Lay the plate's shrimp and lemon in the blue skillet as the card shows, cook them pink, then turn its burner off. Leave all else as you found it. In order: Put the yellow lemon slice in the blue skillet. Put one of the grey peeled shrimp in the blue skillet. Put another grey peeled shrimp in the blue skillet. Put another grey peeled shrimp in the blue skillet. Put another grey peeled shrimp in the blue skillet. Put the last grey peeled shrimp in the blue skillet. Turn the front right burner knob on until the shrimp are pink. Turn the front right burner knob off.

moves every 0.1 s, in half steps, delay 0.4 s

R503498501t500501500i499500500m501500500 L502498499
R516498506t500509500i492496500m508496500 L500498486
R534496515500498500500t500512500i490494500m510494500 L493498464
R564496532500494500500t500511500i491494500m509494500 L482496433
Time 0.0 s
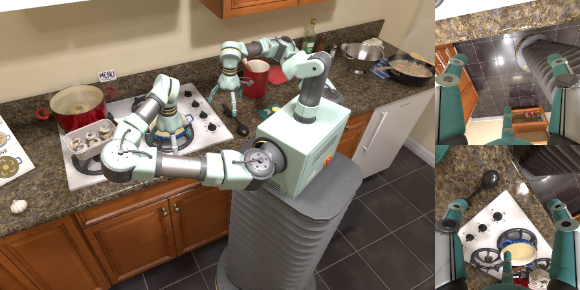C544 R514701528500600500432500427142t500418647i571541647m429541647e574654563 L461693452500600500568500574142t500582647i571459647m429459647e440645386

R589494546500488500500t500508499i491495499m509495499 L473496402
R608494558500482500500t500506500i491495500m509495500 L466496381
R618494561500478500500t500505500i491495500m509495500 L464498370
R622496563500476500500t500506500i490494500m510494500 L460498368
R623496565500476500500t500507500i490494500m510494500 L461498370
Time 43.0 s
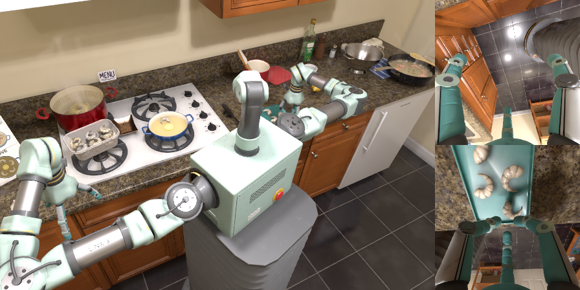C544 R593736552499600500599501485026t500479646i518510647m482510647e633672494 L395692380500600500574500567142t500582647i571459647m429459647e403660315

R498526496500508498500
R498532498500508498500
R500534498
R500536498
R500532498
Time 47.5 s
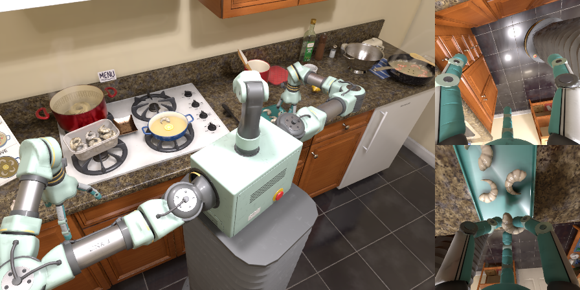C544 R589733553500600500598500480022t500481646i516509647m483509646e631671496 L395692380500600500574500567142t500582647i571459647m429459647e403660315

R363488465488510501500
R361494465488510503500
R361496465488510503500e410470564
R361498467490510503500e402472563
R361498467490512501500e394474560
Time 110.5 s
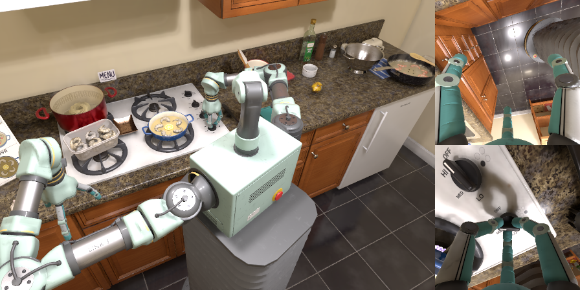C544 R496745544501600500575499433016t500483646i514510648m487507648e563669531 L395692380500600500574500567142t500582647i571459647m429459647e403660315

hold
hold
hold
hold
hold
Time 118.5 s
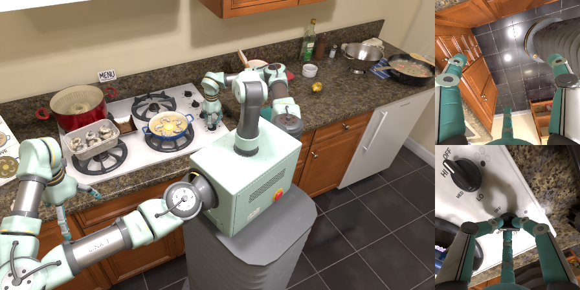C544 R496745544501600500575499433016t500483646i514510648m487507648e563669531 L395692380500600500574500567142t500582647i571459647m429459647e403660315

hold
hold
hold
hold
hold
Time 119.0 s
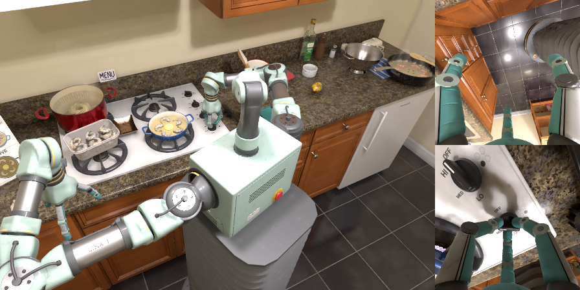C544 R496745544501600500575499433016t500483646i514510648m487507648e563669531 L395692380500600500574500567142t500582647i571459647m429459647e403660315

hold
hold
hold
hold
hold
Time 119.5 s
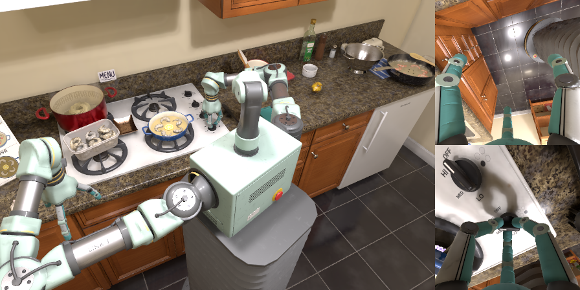C544 R496745544501600500575499433016t500483646i514510648m487507648e563669531 L395692380500600500574500567142t500582647i571459647m429459647e403660315

hold
hold
hold
hold
hold
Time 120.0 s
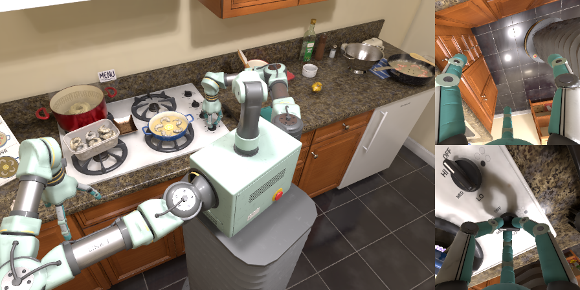C544 R496745544501600500575499433016t500483646i514510648m487507648e563669531 L395692380500600500574500567142t500582647i571459647m429459647e403660315

hold
hold
hold
hold
hold
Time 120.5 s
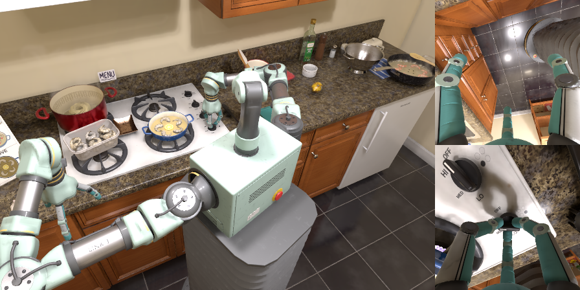C544 R496745544501600500575499433016t500483646i514510648m487507648e563669531 L395692380500600500574500567142t500582647i571459647m429459647e403660315

hold
hold
hold
hold
hold
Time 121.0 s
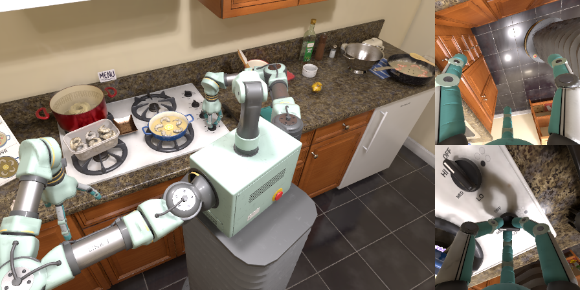C544 R496745544501600500575499433016t500483646i514510648m487507648e563669531 L395692380500600500574500567142t500582647i571459647m429459647e403660315

hold
hold
hold
hold
hold
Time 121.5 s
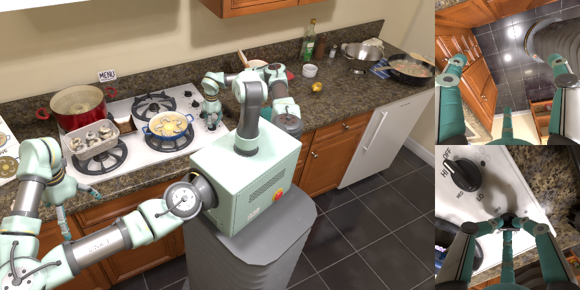C544 R496745544501600500575499433016t500483646i514510648m487507648e563669531 L395692380500600500574500567142t500582647i571459647m429459647e403660315

hold
hold
hold
hold
hold
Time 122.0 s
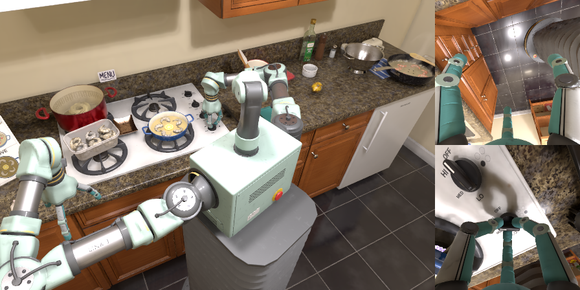C544 R496745544501600500575499433016t500483646i514510648m487507648e563669531 L395692380500600500574500567142t500582647i571459647m429459647e403660315

hold
hold
hold
hold
hold
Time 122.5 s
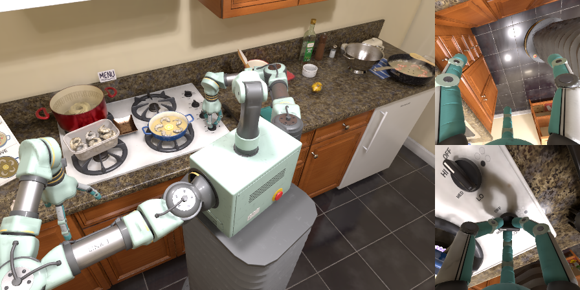C544 R496745544501600500575499433016t500483646i514510648m487507648e563669531 L395692380500600500574500567142t500582647i571459647m429459647e403660315

hold
hold
hold
hold
hold
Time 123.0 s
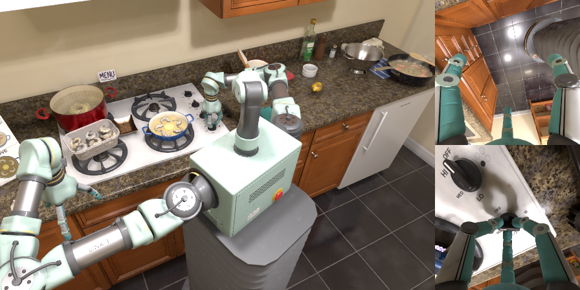C544 R496745544501600500575499433016t500483646i514510648m487507648e563669531 L395692380500600500574500567142t500582647i571459647m429459647e403660315

hold
hold
hold
hold
hold
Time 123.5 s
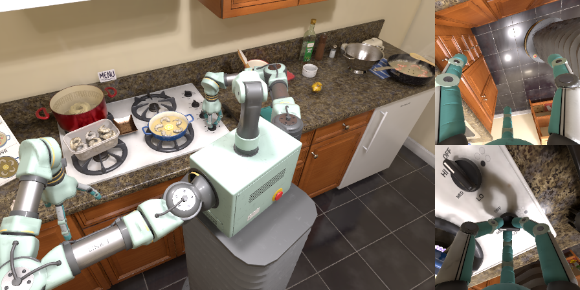C544 R496745544501600500575499433016t500483646i514510648m487507648e563669531 L395692380500600500574500567142t500582647i571459647m429459647e403660315

hold
hold
hold
hold
hold
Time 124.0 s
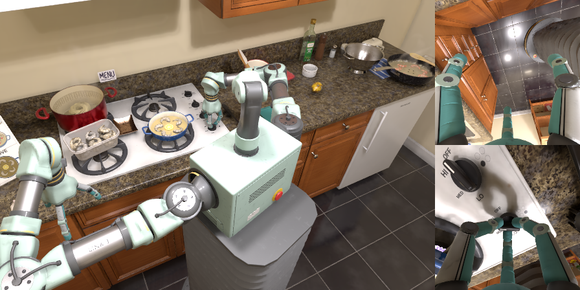C544 R496745544501600500575499433016t500483646i514510648m487507648e563669531 L395692380500600500574500567142t500582647i571459647m429459647e403660315

hold
hold
hold
hold
hold
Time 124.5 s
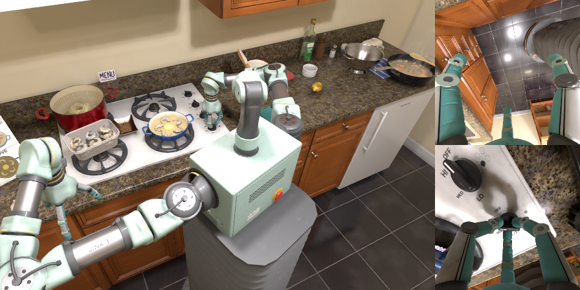C544 R496745544501600500575499433016t500483646i514510648m487507648e563669531 L395692380500600500574500567142t500582647i571459647m429459647e403660315

hold
hold
hold
hold
hold
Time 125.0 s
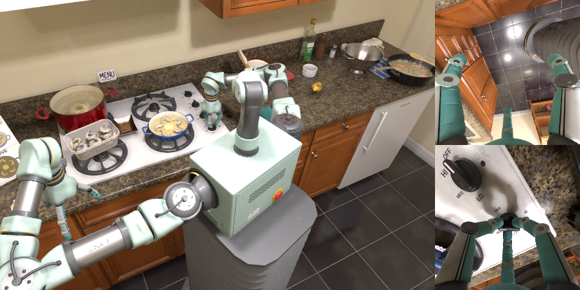C544 R496745544501600500575499433016t500483646i514510648m487507648e563669531 L395692380500600500574500567142t500582647i571459647m429459647e403660315

hold
hold
hold
hold
hold
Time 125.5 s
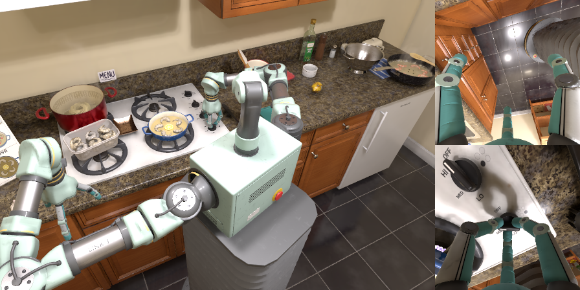C544 R496745544501600500575499433016t500483646i514510648m487507648e563669531 L395692380500600500574500567142t500582647i571459647m429459647e403660315

hold
hold
hold
hold
hold
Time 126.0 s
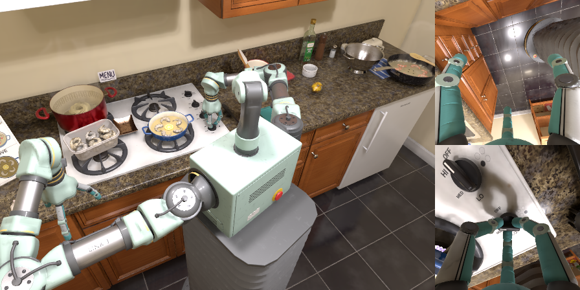C544 R496745544501600500575499433016t500483646i514510648m487507648e563669531 L395692380500600500574500567142t500582647i571459647m429459647e403660315

hold
hold
hold
hold
hold
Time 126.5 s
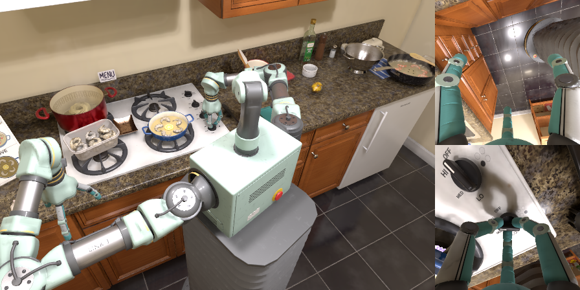C544 R496745544501600500575499433016t500483646i514510648m487507648e563669531 L395692380500600500574500567142t500582647i571459647m429459647e403660315

hold
hold
hold
hold
hold
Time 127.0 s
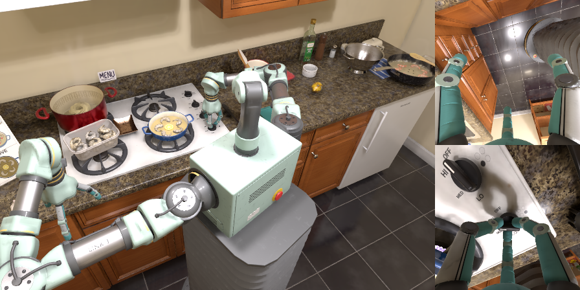C544 R496745544501600500575499433016t500483646i514510648m487507648e563669531 L395692380500600500574500567142t500582647i571459647m429459647e403660315

hold
hold
hold
hold
hold
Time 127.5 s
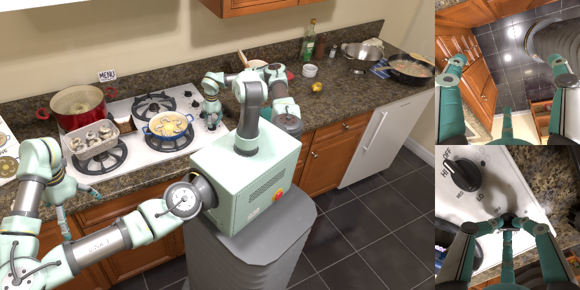C544 R496745544501600500575499433016t500483646i514510648m487507648e563669531 L395692380500600500574500567142t500582647i571459647m429459647e403660315

hold
hold
hold
hold
hold
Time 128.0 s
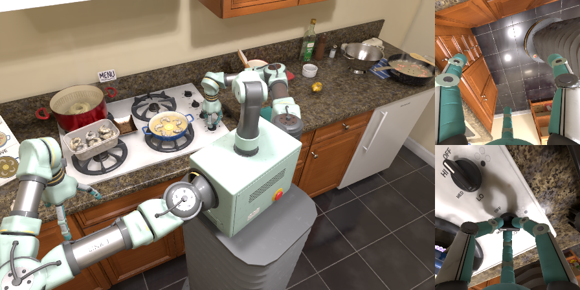C544 R496745544501600500575499433016t500483646i514510648m487507648e563669531 L395692380500600500574500567142t500582647i571459647m429459647e403660315

hold
hold
hold
hold
hold
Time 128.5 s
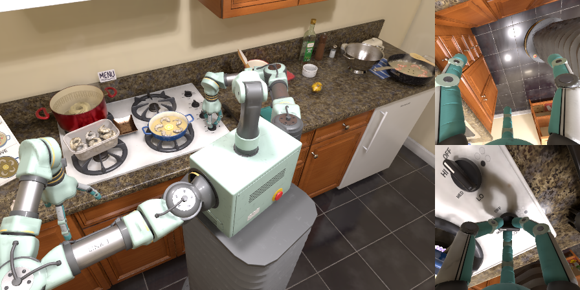C544 R496745544501600500575499433016t500483646i514510648m487507648e563669531 L395692380500600500574500567142t500582647i571459647m429459647e403660315

hold
hold
hold
hold
hold
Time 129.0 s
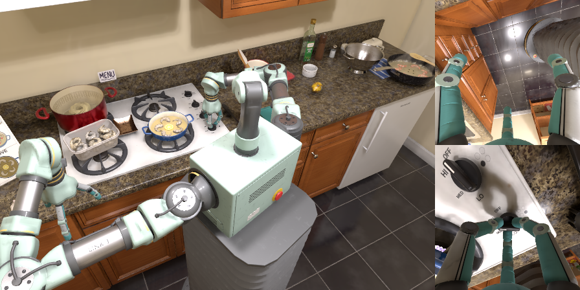C544 R496745544501600500575499433016t500483646i514510648m487507648e563669531 L395692380500600500574500567142t500582647i571459647m429459647e403660315

hold
hold
hold
hold
hold
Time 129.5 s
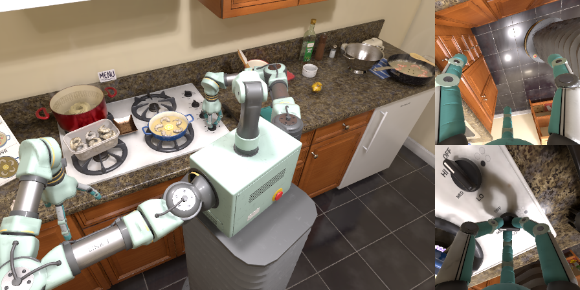C544 R496745544501600500575499433016t500483646i514510648m487507648e563669531 L395692380500600500574500567142t500582647i571459647m429459647e403660315

hold
hold
hold
hold
hold
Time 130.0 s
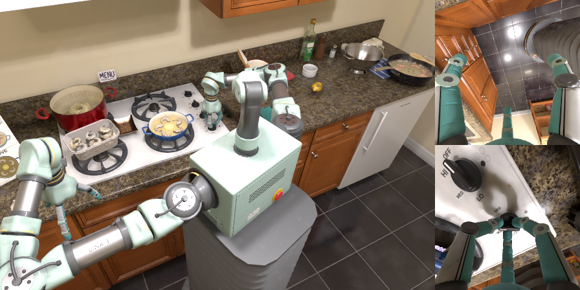C544 R496745544501600500575499433016t500483646i514510648m487507648e563669531 L395692380500600500574500567142t500582647i571459647m429459647e403660315

hold
hold
hold
hold
hold
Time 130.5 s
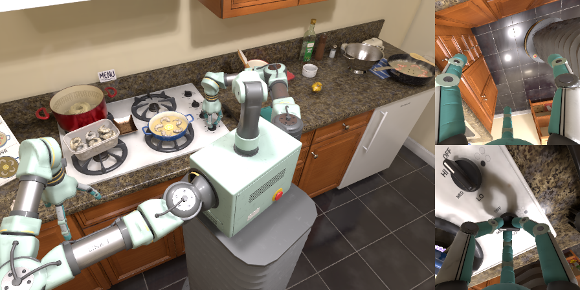C544 R496745544501600500575499433016t500483646i514510648m487507648e563669531 L395692380500600500574500567142t500582647i571459647m429459647e403660315

hold
hold
hold
hold
hold
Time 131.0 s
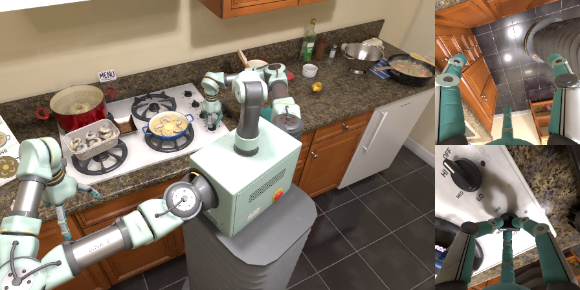C544 R496745544501600500575499433016t500483646i514510648m487507648e563669531 L395692380500600500574500567142t500582647i571459647m429459647e403660315

hold
hold
hold
hold
hold
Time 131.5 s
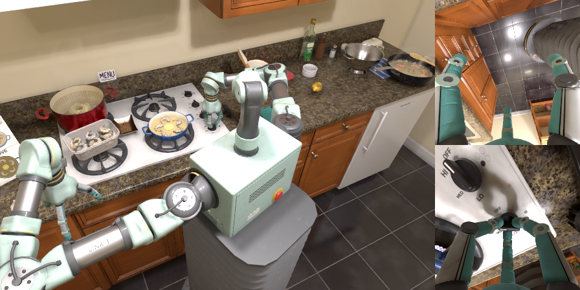C544 R496745544501600500575499433016t500483646i514510648m488507648e563669531 L395692380500600500574500567142t500582647i571459647m429459647e403660315

hold
hold
hold
hold
hold
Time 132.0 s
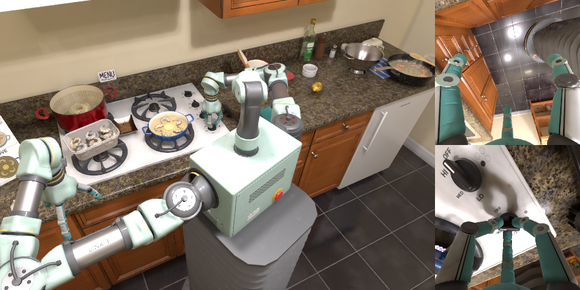C544 R496745544501600500575499433016t500483646i514510648m487507648e563669531 L395692380500600500574500567142t500582647i571459647m429459647e403660315

hold
hold
hold
hold
hold
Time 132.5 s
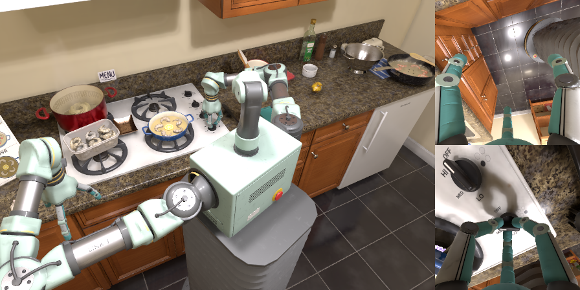C544 R496745544501600500575499433016t500483646i514510648m487507648e563669531 L395692380500600500574500567142t500582647i571459647m429459647e403660315

hold
hold
hold
hold
hold
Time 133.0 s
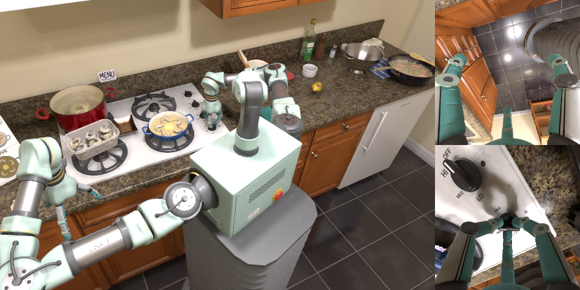C544 R496745544501600500575499433016t500483646i514510648m487507648e563669531 L395692380500600500574500567142t500582647i571459647m429459647e403660315

hold
hold
hold
hold
hold
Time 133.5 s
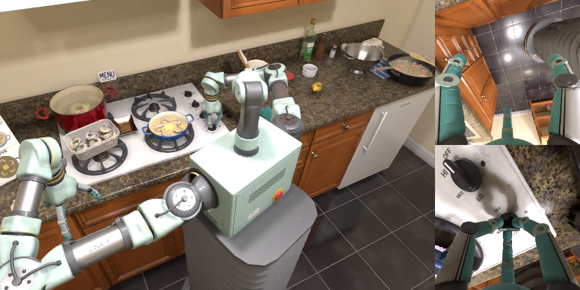C544 R496745544501600500575499433016t500483646i514510648m488507648e563669531 L395692380500600500574500567142t500582647i571459647m429459647e403660315

hold
hold
hold
hold
hold
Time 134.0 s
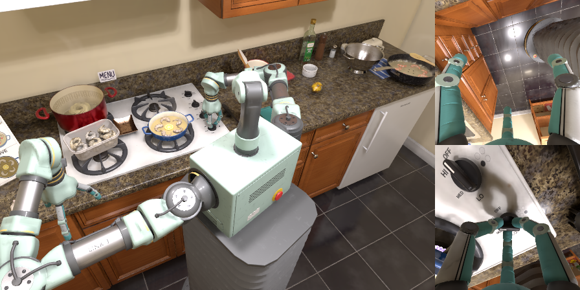C544 R496745544501600500575499433016t500483646i514510648m488507648e563669531 L395692380500600500574500567142t500582647i571459647m429459647e403660315

hold
hold
hold
hold
hold
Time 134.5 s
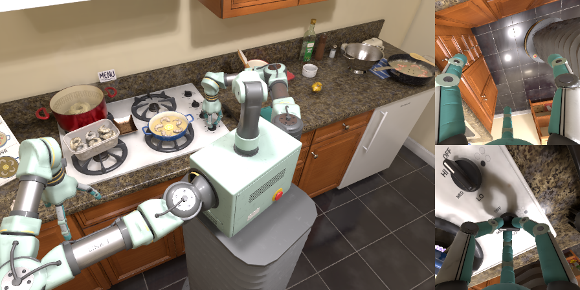C544 R496745544501600500575499433016t500483646i514510648m488507648e563669531 L395692380500600500574500567142t500582647i571459647m429459647e403660315

hold
hold
hold
hold
hold
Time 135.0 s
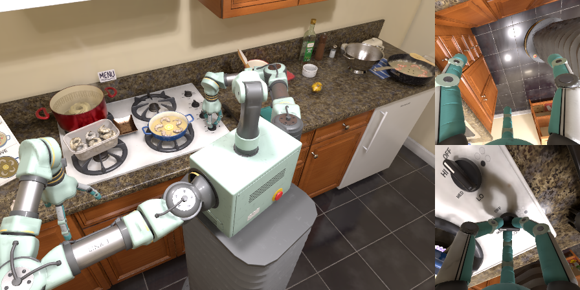C544 R496745544501600500575499433016t500483646i514510648m488507648e563669531 L395692380500600500574500567142t500582647i571459647m429459647e403660315

hold
hold
hold
hold
hold
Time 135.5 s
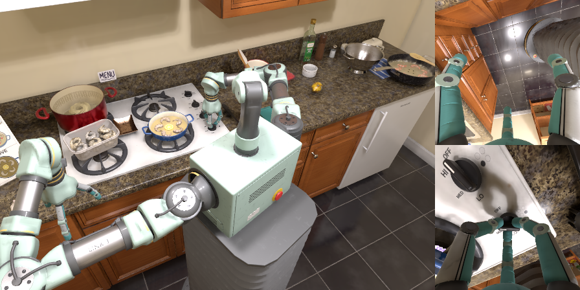C544 R496745544501600500575499433016t500483646i514510648m488507648e563669531 L395692380500600500574500567142t500582647i571459647m429459647e403660315

hold
hold
hold
hold
hold
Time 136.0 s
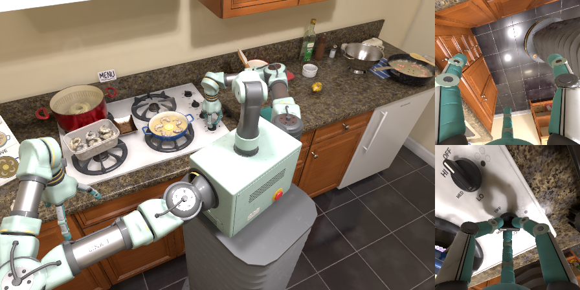C544 R496745544501600500575499433016t500483646i514510648m488507648e563669531 L395692380500600500574500567142t500582647i571459647m429459647e403660315

hold
hold
hold
hold
hold
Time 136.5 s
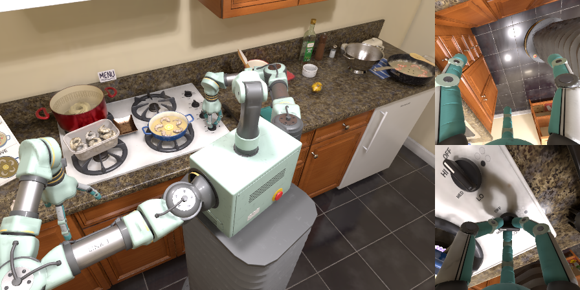C544 R496745544501600500575499433016t500483646i514510648m488507648e563669531 L395692380500600500574500567142t500582647i571459647m429459647e403660315

hold
hold
hold
hold
hold
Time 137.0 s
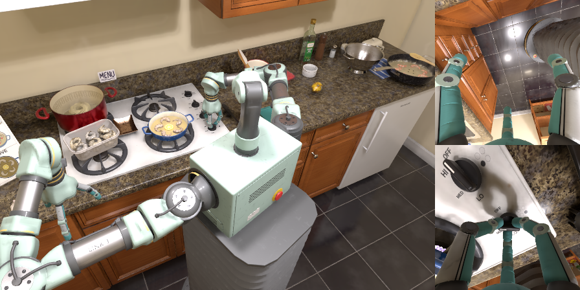C544 R496745544501600500575499433016t500483646i514510648m488507648e563669531 L395692380500600500574500567142t500582647i571459647m429459647e403660315

hold
hold
hold
hold
hold
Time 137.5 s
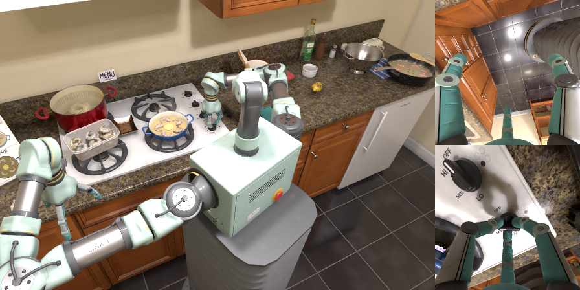C544 R496745544501600500575499433016t500483646i514510648m488507648e563669531 L395692380500600500574500567142t500582647i571459647m429459647e403660315

hold
hold
hold
hold
hold
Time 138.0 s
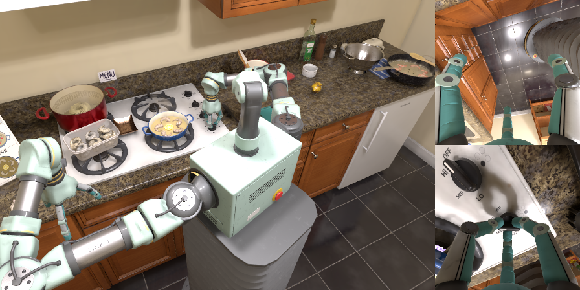C544 R496745544501600500575499433016t500483646i514510648m488507648e563669531 L395692380500600500574500567142t500582647i571459647m429459647e403660315

hold
hold
hold
hold
hold
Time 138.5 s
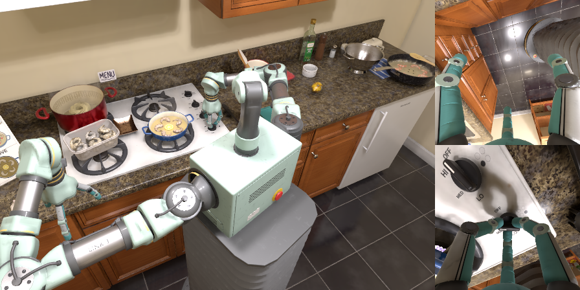C544 R496745544501600500575499433016t500483646i514510648m488507648e563669531 L395692380500600500574500567142t500582647i571459647m429459647e403660315

hold
hold
hold
hold
hold
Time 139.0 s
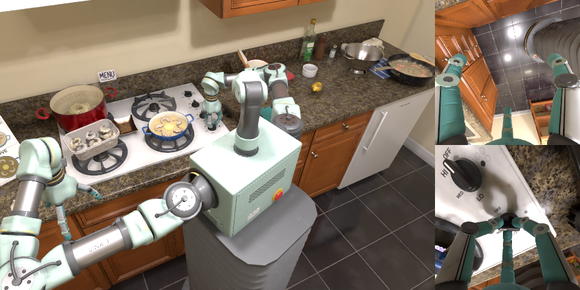C544 R496745544501600500575499433016t500483646i514510648m488507648e563669531 L395692380500600500574500567142t500582647i571459647m429459647e403660315

hold
hold
hold
hold
hold
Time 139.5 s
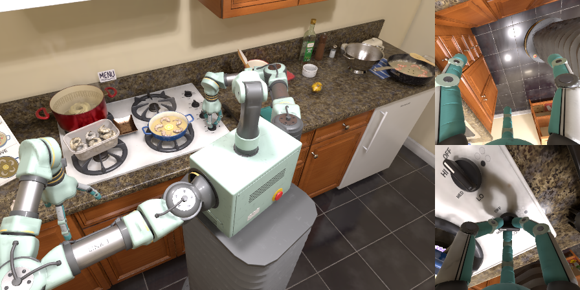C544 R496745544501600500575499433016t500483646i514510648m488507648e563669531 L395692380500600500574500567142t500582647i571459647m429459647e403660315

hold
hold
hold
hold
hold
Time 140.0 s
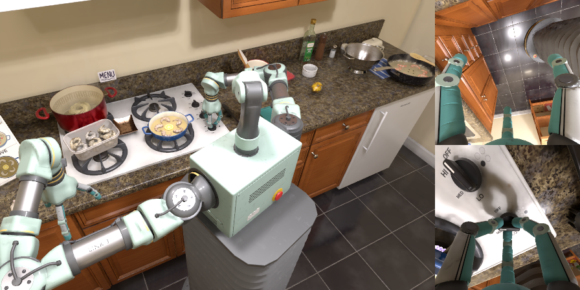C544 R496745544501600500575499433016t500483646i514510648m488507648e563669531 L395692380500600500574500567142t500582647i571459647m429459647e403660315

hold
hold
hold
hold
hold
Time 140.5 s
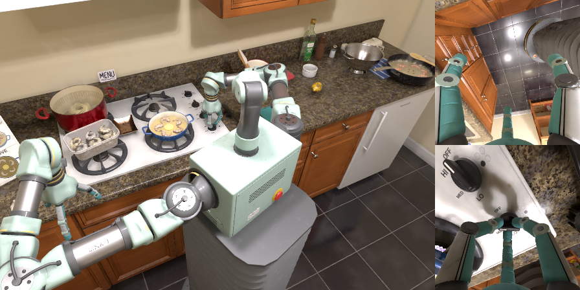C544 R496745544501600500575499433016t500483646i514510648m488507648e563669531 L395692380500600500574500567142t500582647i571459647m429459647e403660315

hold
hold
hold
hold
hold
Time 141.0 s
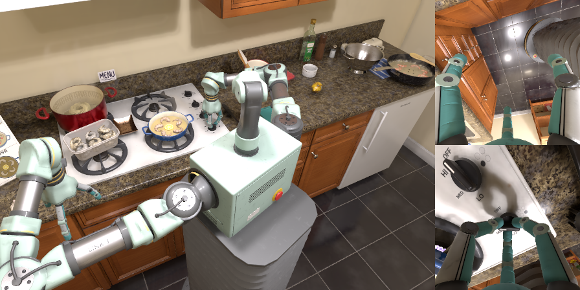C544 R496745544501600500575499433016t500483646i514510648m488507648e563669531 L395692380500600500574500567142t500582647i571459647m429459647e403660315

hold
hold
hold
hold
hold
